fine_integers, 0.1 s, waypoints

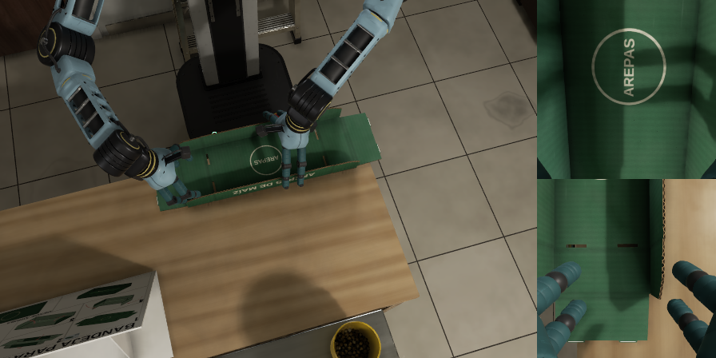R 553 -219 95, 0 44 -90, 100 -2 -1, 72, tips 19 -44 130, 19 45 130, -19 44 130, -19 -44 130. L 523 14 47, 0 -26 -97, -100 2 0, 112, tips 18 94 113, 19 -94 113, -19 -94 113, -19 94 113. Base. Camera 997 -146 1165, -34 9 -93, 26 96 0
55283,-21906,9540,-19841,-19497,-4540,7231,1862,-4397,12973,1857,4454,12958,-1857,4445,12964,-1857,-4430,12952,52269,1354,4699,20629,-21032,2688,11170,1822,9437,11278,1857,-9443,11276,-1857,-9366,11336,-1857,9382,11323,0,0,0

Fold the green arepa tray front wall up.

55113,-22501,8841,-19931,-19544,-4494,7499,1861,-4493,13107,1857,4570,13112,-1857,4559,13118,-1857,-4543,13105,52218,1323,4541,20676,-20955,2719,11170,1822,9442,11272,1857,-9347,11253,-1857,-9152,11484,-1857,9818,10891,48,-52,-2
